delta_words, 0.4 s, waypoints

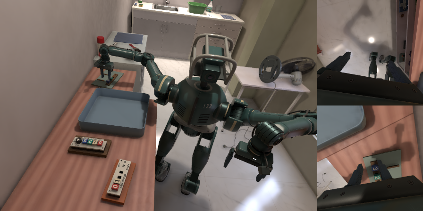R -309 721 1192, 0 100 0, -98 0 22, 43. L 386 585 386, 0 100 0, -91 0 42, 110. Base. Camera 1630, 7 62 78, 99 -12 0

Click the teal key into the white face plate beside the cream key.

R right 11 down 19 away 88 tipaway 0 L right 0 B500500500
